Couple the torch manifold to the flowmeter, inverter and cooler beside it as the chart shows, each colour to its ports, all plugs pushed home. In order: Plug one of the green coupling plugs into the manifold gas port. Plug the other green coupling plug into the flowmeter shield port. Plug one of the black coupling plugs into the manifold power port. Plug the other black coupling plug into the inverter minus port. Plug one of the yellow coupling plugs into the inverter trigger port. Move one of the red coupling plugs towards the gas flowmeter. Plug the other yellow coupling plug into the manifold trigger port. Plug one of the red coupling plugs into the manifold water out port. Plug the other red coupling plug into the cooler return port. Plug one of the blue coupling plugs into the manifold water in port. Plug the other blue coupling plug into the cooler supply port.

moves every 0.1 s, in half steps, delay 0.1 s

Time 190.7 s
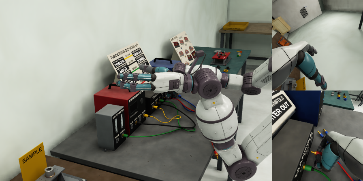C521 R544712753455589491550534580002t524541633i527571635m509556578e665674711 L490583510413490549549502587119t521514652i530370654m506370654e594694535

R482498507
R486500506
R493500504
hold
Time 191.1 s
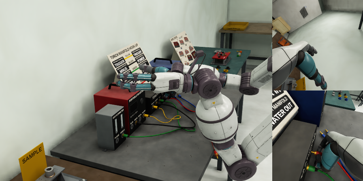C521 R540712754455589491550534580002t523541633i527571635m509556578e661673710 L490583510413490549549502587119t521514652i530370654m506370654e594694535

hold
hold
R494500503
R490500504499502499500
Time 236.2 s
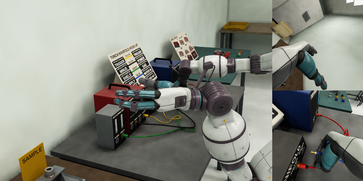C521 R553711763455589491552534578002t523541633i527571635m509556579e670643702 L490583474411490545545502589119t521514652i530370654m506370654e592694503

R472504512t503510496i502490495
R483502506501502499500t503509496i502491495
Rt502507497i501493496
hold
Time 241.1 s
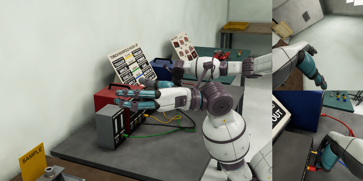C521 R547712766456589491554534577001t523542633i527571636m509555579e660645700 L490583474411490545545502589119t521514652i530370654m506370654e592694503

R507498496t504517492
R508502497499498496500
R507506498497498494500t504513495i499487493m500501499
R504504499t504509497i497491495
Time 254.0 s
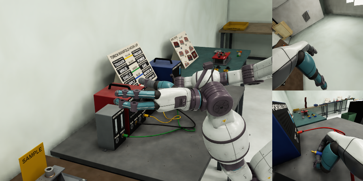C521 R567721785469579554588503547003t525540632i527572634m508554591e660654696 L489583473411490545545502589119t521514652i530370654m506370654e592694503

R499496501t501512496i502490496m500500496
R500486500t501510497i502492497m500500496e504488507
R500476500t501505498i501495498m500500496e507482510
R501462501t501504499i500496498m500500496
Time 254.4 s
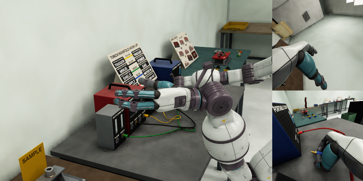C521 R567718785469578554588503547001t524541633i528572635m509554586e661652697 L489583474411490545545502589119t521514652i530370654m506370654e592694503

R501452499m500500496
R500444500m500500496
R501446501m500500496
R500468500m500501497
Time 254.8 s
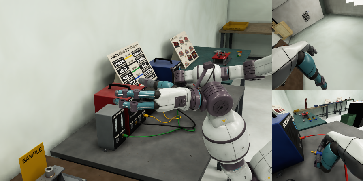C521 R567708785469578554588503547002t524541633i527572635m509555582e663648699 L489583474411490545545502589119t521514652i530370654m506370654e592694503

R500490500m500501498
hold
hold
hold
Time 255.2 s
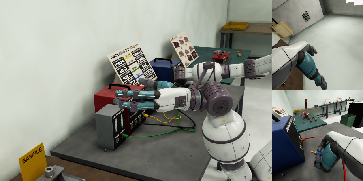C521 R567705785469578554588503546003t524541633i527572635m509556579e663647700 L489583474411490545545502589119t521514652i530370654m506370654e592694503

hold
R500500500
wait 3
R514494505497494497500t501507497i501494497
R531488511496486496500i501493497
R551484519491478495500t501508496e570440531
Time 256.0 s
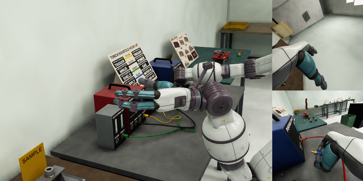C521 R569705785469579552587502549002t524541633i527572635m509555579e668644702 L489583474411490545545502589119t521514652i530370654m506370654e592694503

R560486524487472490500e578418534
R559488534486468489500t502510496i502491496e571410530
R549496539487466488500t501511495i502489494e557418522
R535506542487466488500t501513494i502488493e534442513
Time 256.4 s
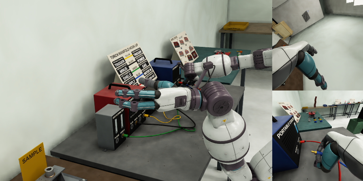C521 R580703790465584541577501564002t524541632i527572635m509556579e680631707 L490583474412490545546502589119t521514652i530370654m506370654e592694503

R521516545488468486500t502516493i503486492
R501520545490468487500t503517493i503484492
R485530541491472489500
R477528533497482494500t503517492
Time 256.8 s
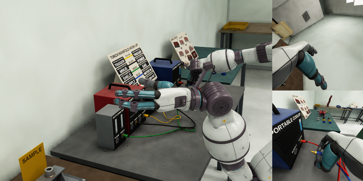C521 R584706798466591525559501581001t524542632i529571635m509555579e683625708 L489583473411490545545502589119t521514652i530370654m506370654e593694503

R474524522i500484491
R482514510
hold
hold
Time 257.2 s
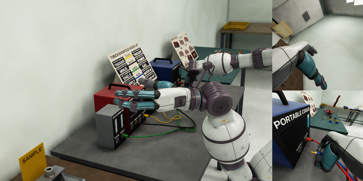C521 R579711803467592520553501585001t523542633i527571635m509555579e676633706 L489583474411490545545502589119t521514652i530370654m506370654e592694503

R500500500
Rt503514494i503487493m500501499
Rt502510496i502491495m500501498
Rt502508497i501492496
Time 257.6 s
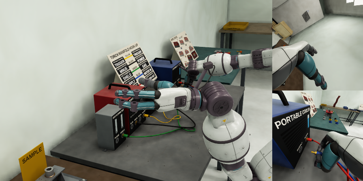C521 R579710803466592521553500585001t523542633i528571635m509556579e676633706 L489583474411490545545502589119t521514652i530370654m506370654e593694503

Rm500499500
Rm500500501
hold
hold
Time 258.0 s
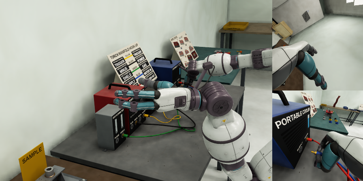C521 R579710803466592521553500585002t523541633i527571635m509556578e676633706 L489583474411490545545502589119t521514652i530370654m506370654e593694503

hold
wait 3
R500500500499500499500
hold
R497502503
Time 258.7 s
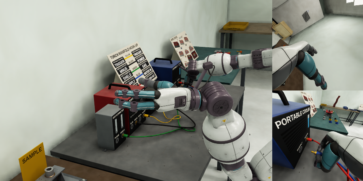C521 R579710803467592520553500585002t523541633i527571635m509556578e676633706 L489583474411490545545502589119t521514652i530370654m506370654e593694503

R489502509500498500500
R478504515500496497500t502510496i502491496
R471504516499494496500
R469506515497494497500
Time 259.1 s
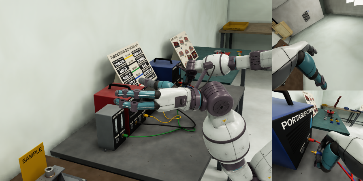C521 R576711805468593519551500586002t524541633i527571635m509556578e672635705 L490583474411490545545502589119t521514652i530370654m506370654e593694503

R475502515
R483500512501498499500t501511495i501490495
hold
R500500500t501509496i501492496
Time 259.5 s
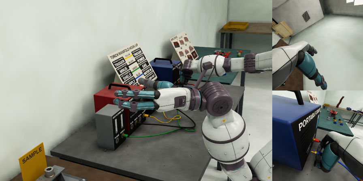C521 R571712808469593517549501587002t523541633i527571635m509556578e664639703 L489583474411490545545502589119t521514652i530370654m506370654e592694503

hold
hold
hold
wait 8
R493498504
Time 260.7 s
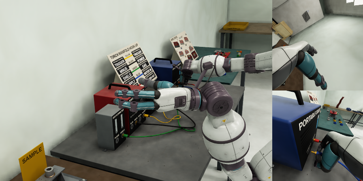C521 R571712808469593518549500587002t523541633i527571636m509556578e664639703 L489583474411490545545502589119t521514652i530370654m506370654e593694503

R486496509
R483498509
R485500507
hold
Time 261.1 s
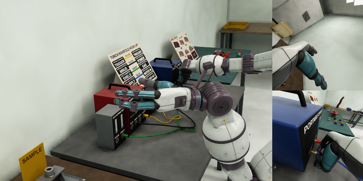C521 R569711809469593517549500587002t523541633i527571636m509556578e659640702 L489583474411490545545502589119t521514652i530370654m506370654e593694503

hold
hold
hold
R493500502500502500500
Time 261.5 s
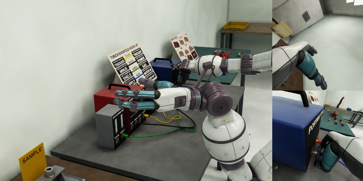C521 R568711810469593517549500587002t523541633i527571636m509556578e659640702 L489583474411490545545502589119t521514652i530370654m506370654e593694503

R489500503
R486502503500504500500t503510496i502491496
R485502505t503512495i502489494
R483500506500502500500t503513494i502488493
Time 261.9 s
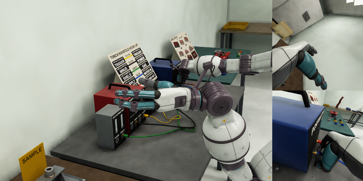C521 R567711810469593518551500586002t523541633i527571636m509556578e654641701 L490583474411490545545502589119t521514652i530370654m506370654e593694503

R483500506t504515493i503486492
R480500506t505516493i503485492
R480502506t505518492i503484491
hold
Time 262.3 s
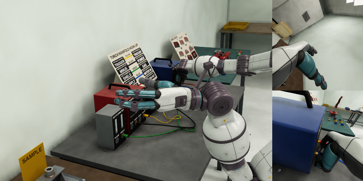C521 R565711811469593518552500586001t521542632i528571635m509556578e650641700 L490583473411490545545502589119t521514652i530370654m506370654e593694503

R489502503
hold
hold
R493502502
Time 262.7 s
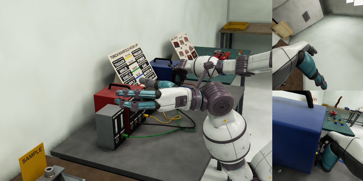C521 R565711811469593519553500585000t522543633i531571635m509556578e650642700 L490583473411490545545502589119t521514652i530370654m506370654e592694503

R497502500
hold
R490502502
R486502503
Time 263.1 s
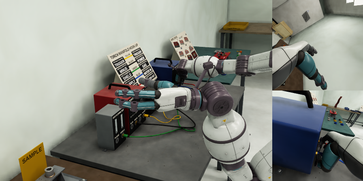C521 R565711811469593519553500585000t522543633i532571636m509556578e651641700 L490583473411490545545502589119t521514652i530370654m506370654e593694503

R485502505
R483502506
R483502506
R482502507
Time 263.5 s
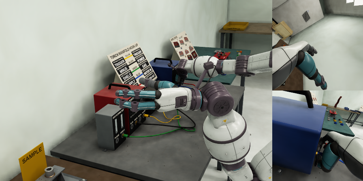C521 R565711811469593519553500585000t522543633i531571635m509556578e649642700 L490583473411490545545502589119t521514652i530370654m506370654e593694503

R479502507
R478502509
hold
hold
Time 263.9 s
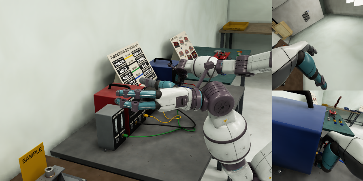C521 R565711812470593519553500585000t522542633i531570635m509556578e649642699 L490583473411490545545502589119t521514652i530370654m506370654e592694503

R492502503t504513494i499487492
R501502499t501505498i499496498
R503504497t500499500i500500499
Ri501500500
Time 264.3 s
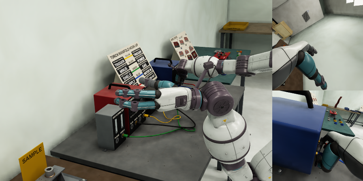C521 R565711811469593519552500585001t522543633i530571636m509556578e651642700 L490583473411490545545502589119t521514652i530370654m506370654e592693503

Rt500499500i501500500
R499500499t500499500i501501500
R501490499t500497500i500503500
R510476496t501492502i499509500m500499504
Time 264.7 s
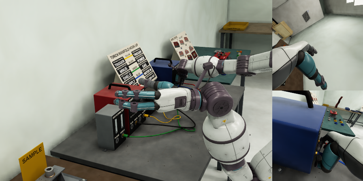C521 R565711811469593518552500586003t522541633i532572636m509556578e652642700 L489583473411490545545502589119t521514652i530370654m506370654e593694503

R525462488502500507500t502492501i497510500m500499507e571474524
R541454484502500516500t502496500i496507500m500500507e604456533
R552460478500500520500t501500499i497502500m500500507e615432533
R555466472502500521500i497500500m500500507e610400533
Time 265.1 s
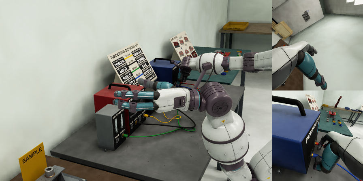C521 R570705809465591520552501585015t523533634i529582636m509555585e666636705 L489583474411490545546502589119t521514652i530370654m506370654e592694503

R556474471500500520500i498499500m500499506e595380528
R553484471497500517500e568376521
R541488478497500511500m500499502e537396513
R520494488497498506500t501500500e518442504
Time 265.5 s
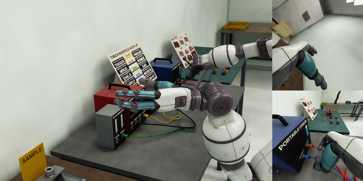C521 R581698803452585523552507585013t523534633i526582636m509555592e685613711 L490583474411490545546502589119t521514652i530370654m506370654e592694503

hold
R501502501
R501500501
R497494492500498500500
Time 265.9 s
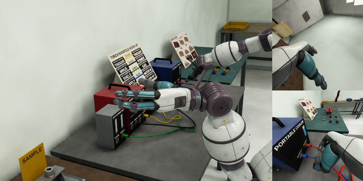C521 R583698802449583522551509586013t524534633i526582636m509554593e687606711 L489583474411490545545502589119t521514652i530370654m506370654e592694503

R491490472500494503500
R485484449499486504500
R479478427499480504500
R474476411497476506500
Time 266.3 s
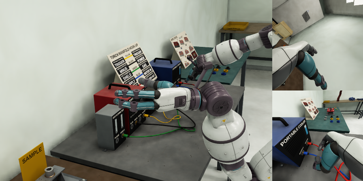C521 R581696796447583519546510588013t524534633i526582636m509554593e688599712 L489583474411490545545502589119t521514652i530370654m506370654e592694503

R474476406496476507500
R474476406496476507500
R474476406496476507500
R474476406496476507500
